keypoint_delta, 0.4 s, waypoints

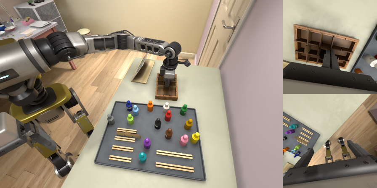R -268 293 69, 0 100 0, -79 0 -62, 110. L 124 514 515, 0 100 0, -14 0 -99, 2. Base. Camera 560, -3 75 66, 100 4 0

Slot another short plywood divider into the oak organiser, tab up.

R500500500 L500501500498500488502500512 B500500500
